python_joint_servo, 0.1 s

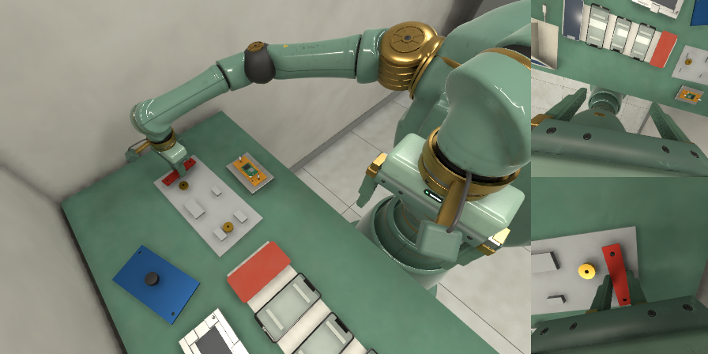R joints 77 64 -71 53 113 -97 11, 510 -601 25, 0 0 -100, 10 -99 0, 25. L joints 136 3 -94 87 161 -110 118, 409 -52 326, 0 0 -100, 0 -100 0, 110. Torso joints 260. Base. Camera 629 -62 657, -37 -44 -82, -72 69 -5
right.servo_j([1.339, 1.126, -1.241, 0.931, 1.979, -1.701, 0.199])
right.gripper.move(0.025)
left.servo_j([2.373, 0.058, -1.642, 1.514, 2.802, -1.922, 2.059])
left.gripper.move(0.110)
torso.move(0.260)
base.move(0.000, 0.000, 0.000)

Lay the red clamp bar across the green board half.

right.servo_j([1.366, 1.137, -1.235, 0.947, 1.993, -1.747, 0.225])
right.gripper.move(0.017)
